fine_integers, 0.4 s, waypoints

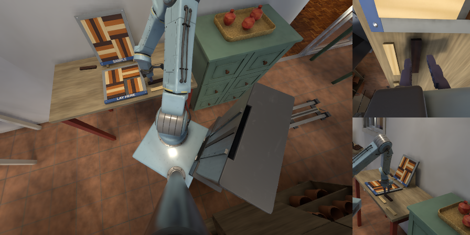R 360 -241 55, 1 -5 -100, 86 -52 3, 30. Camera -33 135 685, 17 -32 -93, -88 -48 0
36039,-24060,5452,26941,15226,-274,3003

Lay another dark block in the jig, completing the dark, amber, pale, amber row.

35858,-24217,3801,28751,12627,-85,3003
